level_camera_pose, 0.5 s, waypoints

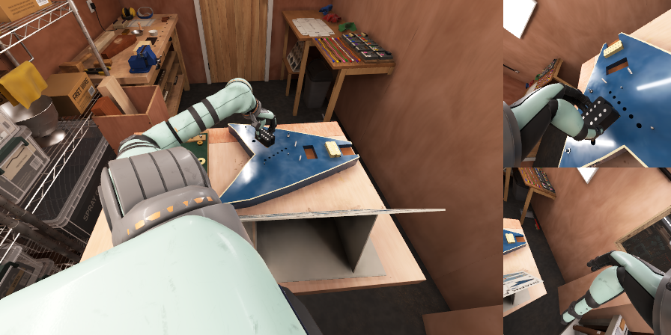R 285 30 125, 0 100 0, 87 0 50, 81, tips 13 -10 103, 18 89 104, 3 90 105. L 46 484 577, 0 100 0, -77 0 -64, 33, tips 13 -16 105, 20 -61 105, 6 -61 105. Base. Head 60 49. Camera 603, 0 75 66, 100 0 0
R571507281500600500587500550081t500500500i500500500m500500500 L511621394500600500423500436033t500500500i500500500m500500500 B500500500 E500500

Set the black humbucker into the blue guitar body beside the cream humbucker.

L551623391500600499401500486018t502478495i499510497m500511496 E499499
